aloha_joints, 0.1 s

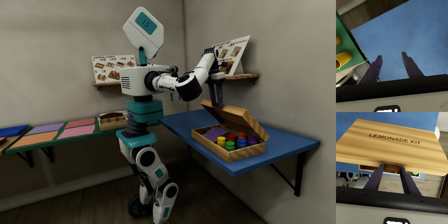R joints 115 102 -86 130 -80 109 -139, 285 -431 1039, 14 -3 -99, -19 -98 0, 50. L joints 118 45 -116 106 -72 80 -60, 445 220 977, -1 0 -100, 91 -40 0, 60. Torso joints 356. Base. Camera -398 -1081 1234, 49 84 -23, 85 -51 -8
[2.061, 0.792, -2.023, 1.843, -1.261, 1.403, -1.042, 0.47, 2.006, 1.779, -1.493, 2.271, -1.399, 1.903, -2.435, 0.39, 0.356, 0.000, 0.000, 0.000]

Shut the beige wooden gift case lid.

[2.061, 0.792, -2.023, 1.844, -1.261, 1.403, -1.040, 0.47, 1.996, 1.816, -1.496, 2.303, -1.400, 1.900, -2.439, 0.31, 0.356, 0.000, 0.000, 0.000]
